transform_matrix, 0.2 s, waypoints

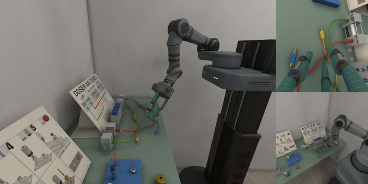R 487 118 98, 49 45 -75, 56 50 67, 43. Base. Camera 540 780 477, 2 -94 -34, -100 -2 1
matrix: -0.669 0.557 0.493 0.487 0.744 0.498 0.447 0.118 0.004 0.665 -0.747 0.098; gripper: 0.043
base: 0.000 0.000 0.000

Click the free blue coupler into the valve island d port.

matrix: -0.793 0.462 0.396 0.456 0.609 0.588 0.532 0.103 0.013 0.664 -0.748 0.095
